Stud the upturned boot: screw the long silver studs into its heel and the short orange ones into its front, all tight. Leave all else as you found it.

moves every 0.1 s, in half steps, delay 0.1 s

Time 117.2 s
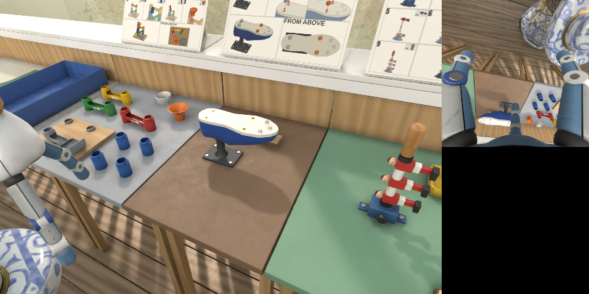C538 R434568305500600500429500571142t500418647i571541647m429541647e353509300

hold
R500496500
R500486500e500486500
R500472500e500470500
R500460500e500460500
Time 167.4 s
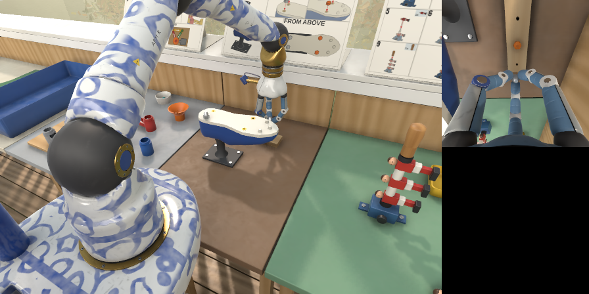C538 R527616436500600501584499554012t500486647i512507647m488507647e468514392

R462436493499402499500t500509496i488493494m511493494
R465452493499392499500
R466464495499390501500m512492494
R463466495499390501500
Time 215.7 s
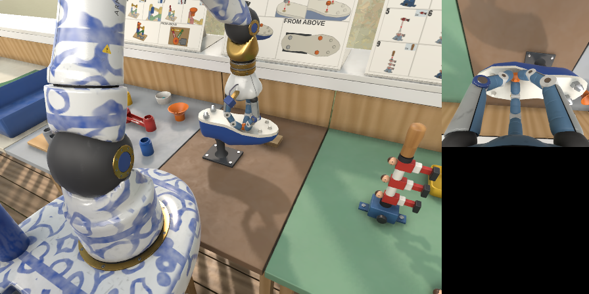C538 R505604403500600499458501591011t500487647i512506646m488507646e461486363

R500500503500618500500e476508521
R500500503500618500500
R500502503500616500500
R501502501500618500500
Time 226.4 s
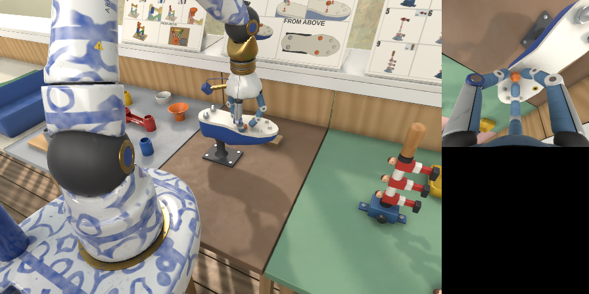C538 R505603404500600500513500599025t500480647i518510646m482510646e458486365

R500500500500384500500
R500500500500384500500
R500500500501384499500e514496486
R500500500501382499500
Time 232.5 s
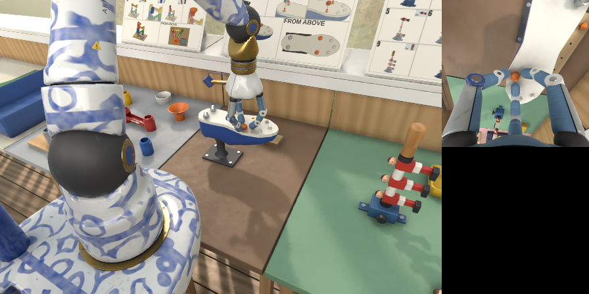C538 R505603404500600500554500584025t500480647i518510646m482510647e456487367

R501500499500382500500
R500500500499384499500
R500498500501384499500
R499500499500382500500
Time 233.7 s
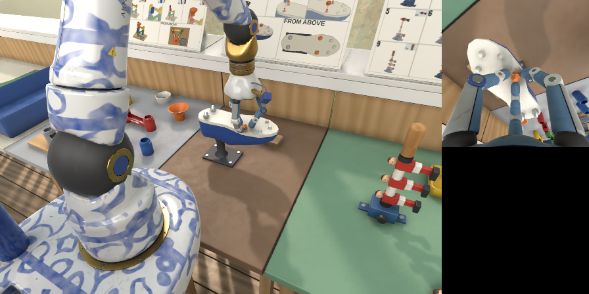C538 R505604404501600500400501495021t500482647i516509647m484509647e466485359

Rt500506500i496497500m505497500
Rt500501499i496497500m501499499
Rt500506496i493496496m508496495
Rt500512493i486492491m515491490
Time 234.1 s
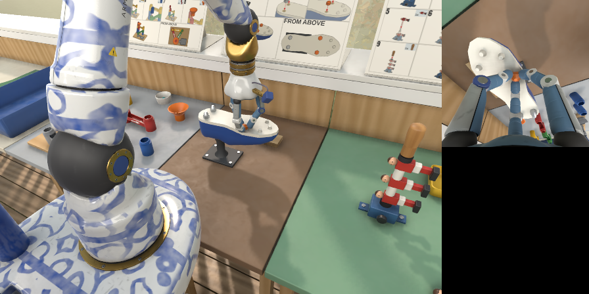C538 R505604404501600500400501493013t500486647i513507647m488507647e466485359

R500500500500502500500t500514493i484491490m518490489
R500498500500508500500t500511495i487493493m514492492
R500498500500530500500
R500498500500556500500
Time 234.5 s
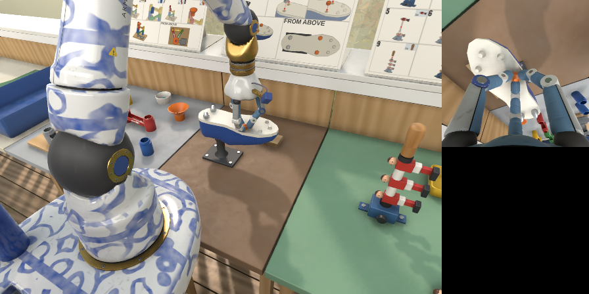C538 R505604404501600500400501503012t500487646i513507646m489507646e466485359

R500498500501582501500
R500500500501602501500t500512494i486493492m514491492
R500500500500614500500t500513493i484492490m516490490
R500498500499614501500t500515492i483491489m517489489e475506520
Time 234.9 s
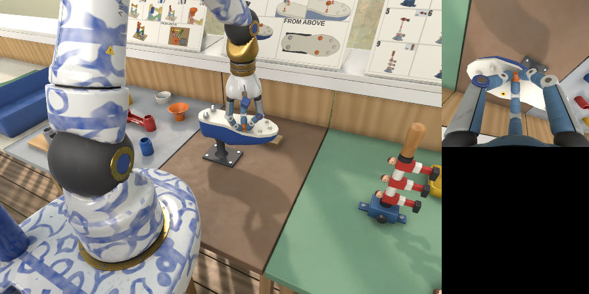C538 R505604404501600500426500567011t500487646i513507646m489506646e463485362

R500498500499616501500i482490488m518489488
R499498501500616500500
R499498501500616500500
R499498501501616501500
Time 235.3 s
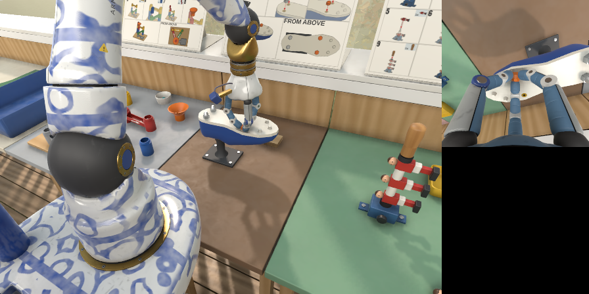C538 R506604403500600499504501600011t500487646i512507646m489506646e458487366

R499498501500616503500e475508523
R500498500499616501500
R500498503500614500500
R500498503500614500500
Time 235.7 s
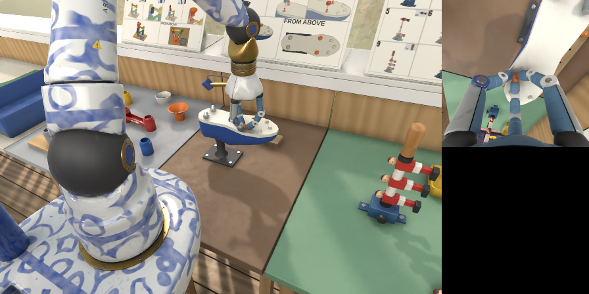C538 R506604403500600499571501570011t500487646i512507646m488506646e454488369

R500498503500616500500e471516524
R500500503499614501500
R501500501500616500500
R501498501500616500500i484490490e468522527
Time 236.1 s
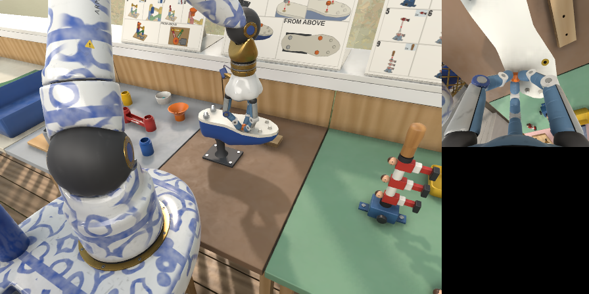C538 R506604403499600500600501492011t500487646i511507646m488506646e448492374

R501498501500616500500
R501500501499614501500
R501500501499616501500e468532533
R501500501500614500500
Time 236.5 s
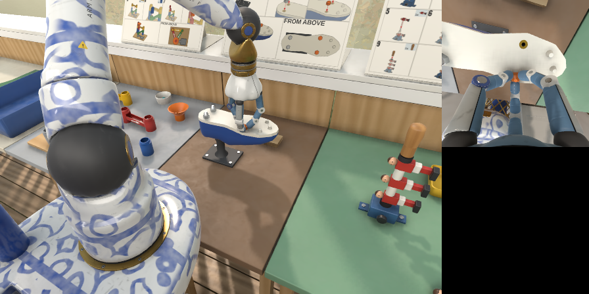C538 R506604403499600500549500413011t500487646i512507646m488506647e440499382

R501500501500614500500
R501500501499612501500e471538530
R501500501499594501500
R501500499499570501500t500511494i487491492m515491491
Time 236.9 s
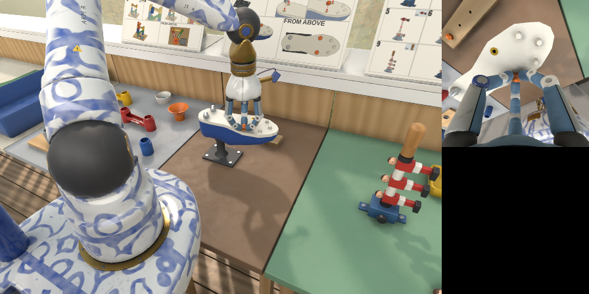C538 R506604404500600501473501404011t500488646i512508646m489507646e434506388

R501498499500542500500t500503499i495497498m505497498
R501496499499514499500t500499500i500501500m499500500
R501496499500484500500t500498500i501501500m499500500
R501496499500458500500t500498499i501501499m498500499
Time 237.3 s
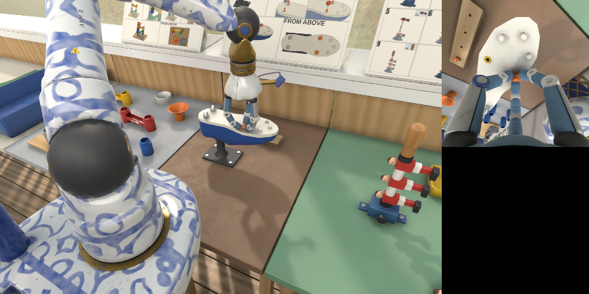C538 R506603404500600501460501408015t500486647i514509647m487508647e433507388

R501498499500426500500t500498499i501500499m498501499
R500498500501398499500t500495500i504502500m496503499e521470479
R500500500501386499500i503501501
R499500499501382499500m498502500
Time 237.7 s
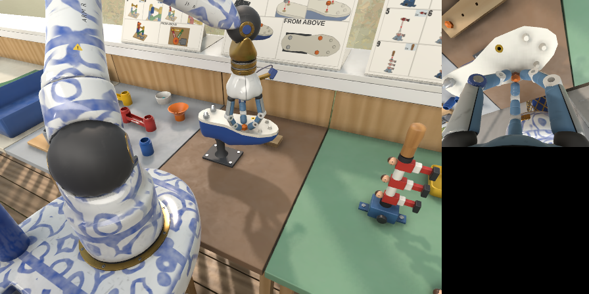C538 R506603404500600501527501404022t500481646i516510646m483510646e438500384

R499498499500382500500t500498500i501500500
R500498500500382500500i501500500
R500500500501384499500
R500500500501382499500e528478471
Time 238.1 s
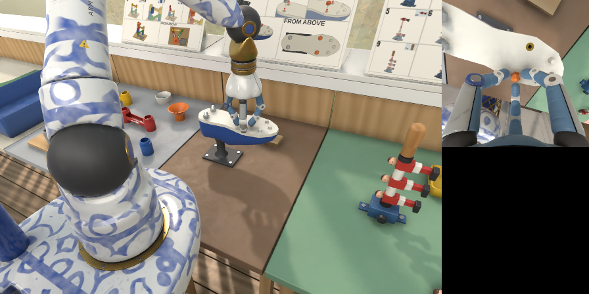C538 R506603404500600500591500460025t500480646i517510647m482510646e445493377

R500498500501384499500
R500498500501384499500
R501498499500382500500
R500500500500384500500
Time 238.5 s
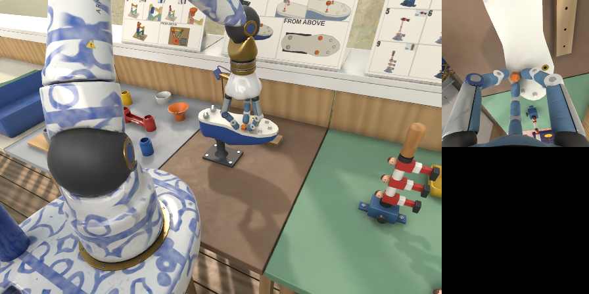C538 R506603403500600500589500545025t500479646i517510647m482510646e451489371

R500500500500386500500e522490483
R500498500501384499500
R500498500501382499500
R500500500500382500500
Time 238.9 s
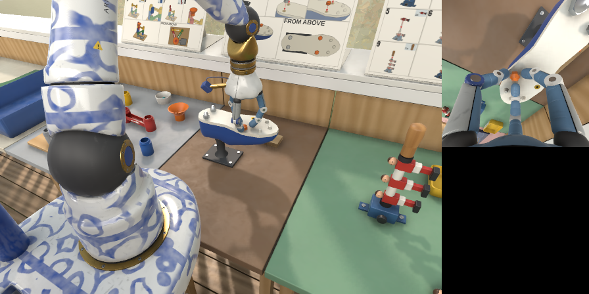C538 R505603404500600500523500597025t500479646i517510647m482510646e457487366

R500500500500384500500
R500500500500382500500
R499500499501384499500
R500500500501384499500e514496486
